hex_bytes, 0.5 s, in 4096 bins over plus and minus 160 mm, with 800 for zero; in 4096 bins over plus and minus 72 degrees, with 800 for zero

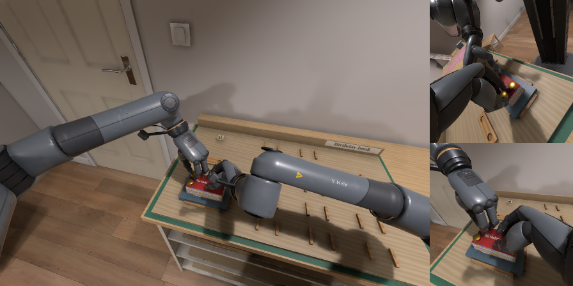R -12 465 325, -59 79 16, 26 0 96, 14, tips 17 32 124, 25 62 124, 6 62 125, -13 40 66. L -68 466 362, 0 100 -1, -80 0 60, 14, tips 16 -31 123, 25 -62 125, 6 -60 124, -14 -43 56. Base. Camera 558, 0 68 73, 100 0 0

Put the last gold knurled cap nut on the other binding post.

800800800800800800D8480080080080080080080080080080080080080D7EC81F7FF7FD40FC708018218028027CE7FE8007C98007FF80E819800800800
